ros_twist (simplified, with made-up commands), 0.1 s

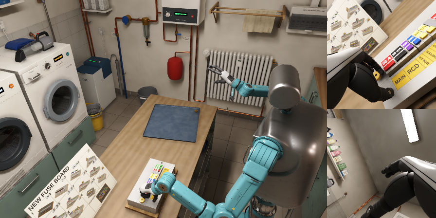R 528 -257 1294, 97 -11 -22, 25 32 91, 96, tips 15 -12 123, 21 106 124, 4 106 125. L 463 480 939, 0 0 -100, -96 -27 0, 22, tips 15 -20 124, 15 -75 125, 5 -41 64. Base. Camera -60 998 2014, 50 -64 -58, -80 -60 -3

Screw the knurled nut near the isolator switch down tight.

right_twist: {linear: {x: 0.000, y: 0.000, z: 0.000}, angular: {x: 0.00, y: 0.00, z: 0.00}}
right_gripper: {position: 0.096}
right_thumb: {thumb_x: 0.000, thumb_y: 0.000, thumb_z: 0.000}
right_index: {index_x: 0.000, index_y: 0.000, index_z: 0.000}
right_middle: {middle_x: 0.000, middle_y: 0.000, middle_z: 0.000}
left_twist: {linear: {x: 0.011, y: 0.021, z: 0.046}, angular: {x: 0.01, y: -0.01, z: 0.24}}
left_gripper: {position: 0.022}
left_thumb: {thumb_x: 0.000, thumb_y: 0.000, thumb_z: 0.000}
left_index: {index_x: 0.000, index_y: 0.000, index_z: 0.000}
left_middle: {middle_x: 0.000, middle_y: 0.000, middle_z: 0.000}
cmd_vel: {linear: {x: 0.000, y: 0.000}, angular: {z: 0.00}}
